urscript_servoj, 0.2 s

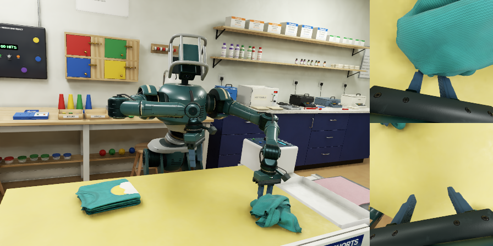R joints 95 35 -89 101 -88 85 -160, 478 -101 970, 11 12 -99, 71 -70 0, 70. L joints 81 27 -95 64 -93 78 -142, 577 186 817, 1 0 -100, -1 -100 0, 31. Torso joints 356. Base. Camera 1394 -549 1368, -90 37 -23, 37 93 8
servoj([1.6588, 0.6146, -1.5448, 1.7589, -1.5391, 1.4750, -2.7845]) # right
rq_move(92) # right
servoj([1.4210, 0.4695, -1.6651, 1.1238, -1.6284, 1.3619, -2.4855]) # left
rq_move(183) # left
set_torso([0.356])
set_base([0.000, 0.000, 0.0000])

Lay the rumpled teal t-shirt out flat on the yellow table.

servoj([1.4176, 0.4681, -1.6660, 1.1209, -1.6296, 1.3585, -2.4866]) # left
rq_move(207) # left
